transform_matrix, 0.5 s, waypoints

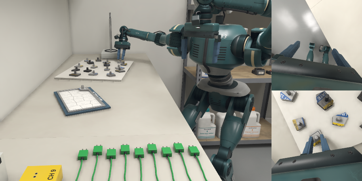R 6 -736 47, 38 15 -91, 36 -93 0, 24. L 481 129 226, 0 0 -100, 0 -100 0, 110. Base. Camera 1292 534 391, -72 -62 -31, -66 75 0
right matrix: 0.855 0.356 0.377 0.006 0.324 -0.935 0.146 -0.736 0.404 -0.003 -0.915 0.047; gripper: 0.024
left matrix: 1.000 0.000 0.000 0.481 0.000 -1.000 0.000 0.129 0.000 0.000 -1.000 0.226; gripper: 0.110
base: 0.000 0.000 0.000

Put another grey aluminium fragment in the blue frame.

right matrix: 0.855 0.355 0.377 0.010 0.323 -0.935 0.146 -0.734 0.404 -0.003 -0.915 0.039; gripper: 0.000
